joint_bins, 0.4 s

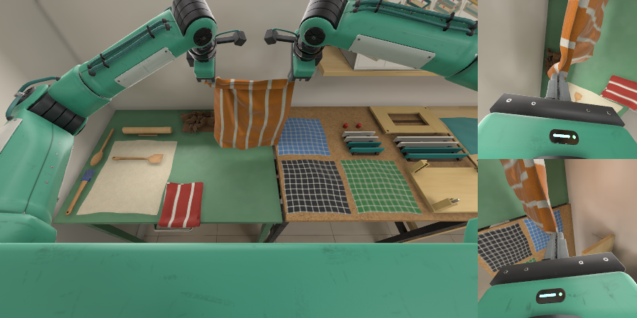R joints 100 40 -90 106 72 -82 -22, 661 -164 1186, 49 0 -87, 87 -1 49, 2. L joints 80 26 -65 102 57 -101 -25, 661 86 1183, 48 0 -88, -88 0 -48, 3. Torso joints 727. Base. Head 0 55. Camera 128 -1 1506, 57 0 -82, 0 -100 0

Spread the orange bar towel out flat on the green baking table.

117 114 125 111 120 136 126 8 118 138 126 122 121 143 118 9 128 128 128 128 128 128
